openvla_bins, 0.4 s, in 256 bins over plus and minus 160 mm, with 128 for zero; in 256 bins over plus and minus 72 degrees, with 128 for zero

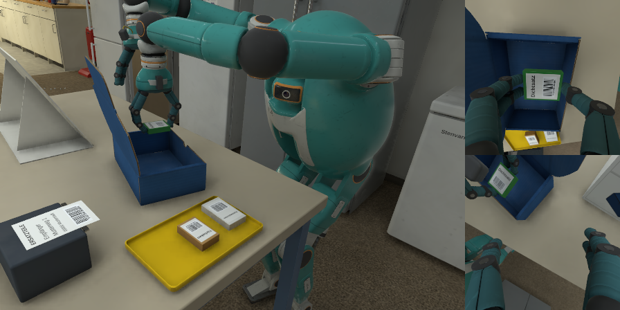R -267 -221 961, 2 98 20, -97 -3 23, 126, tips 0 -76 146, 12 74 147, -12 74 147. L -199 -81 854, -6 90 44, 86 -17 48, 56, tips 0 37 145, 12 -36 147, -12 -36 147. Base. Camera 443, 7 -89 -45

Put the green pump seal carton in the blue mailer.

128 128 128 128 128 128 255 128 128 128 128 128 128 128 128 128 111 167 148 128 129 128 82 128 128 128 128 128 128 128 128 128 128 128 128
